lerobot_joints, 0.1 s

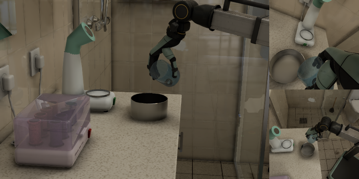R joints 70 99 76 120 0 -74 2, 290 -609 127, -5 21 -98, 32 -93 -21, 62, tips 15 7 124, 21 82 125, 4 84 125, -13 86 122. Torso joints 606. Camera 1285 500 505, -59 -76 -28, -79 61 1
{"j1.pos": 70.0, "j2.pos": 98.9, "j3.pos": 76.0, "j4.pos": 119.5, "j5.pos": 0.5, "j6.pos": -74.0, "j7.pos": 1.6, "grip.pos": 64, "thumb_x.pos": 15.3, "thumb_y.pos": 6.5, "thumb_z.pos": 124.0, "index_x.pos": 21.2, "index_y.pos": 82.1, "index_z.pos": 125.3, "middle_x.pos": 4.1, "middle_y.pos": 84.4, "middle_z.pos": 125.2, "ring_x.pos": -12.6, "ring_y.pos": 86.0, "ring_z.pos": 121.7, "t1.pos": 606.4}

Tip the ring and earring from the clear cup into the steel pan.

{"j1.pos": 69.6, "j2.pos": 98.8, "j3.pos": 75.5, "j4.pos": 119.0, "j5.pos": -0.6, "j6.pos": -74.2, "j7.pos": 1.6, "grip.pos": 49, "thumb_x.pos": 16.2, "thumb_y.pos": 20.1, "thumb_z.pos": 123.9, "index_x.pos": 21.0, "index_y.pos": 73.0, "index_z.pos": 124.5, "middle_x.pos": 4.2, "middle_y.pos": 78.4, "middle_z.pos": 124.4, "ring_x.pos": -12.5, "ring_y.pos": 84.6, "ring_z.pos": 121.6, "t1.pos": 606.5}
